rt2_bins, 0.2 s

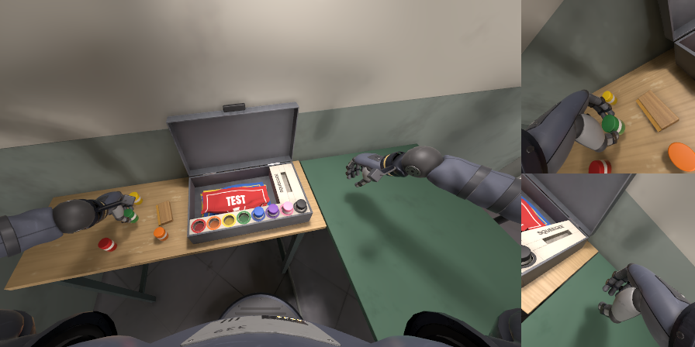R 512 -318 148, 0 0 -100, 93 36 0, 20, tips 15 29 124, 21 65 125, 4 64 125, -13 65 121, -28 66 109. L 416 444 86, 0 1 -100, -92 -39 0, 27, tips 15 -24 124, 24 -66 126, 6 -67 125, -10 -41 57, -22 -41 52. Base. Head 0 52. Camera 125 0 676, 62 0 -79, 0 -100 0

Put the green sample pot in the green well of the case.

0 128 128 128 128 128 128 200 128 128 128 128 128 128 128 128 128 128 128 128 128 128 128 127 112 144 126 128 123 222 128 128 128 128 128 128 128 128 128 128 128 128 128 128 128 128 128 128 128 128
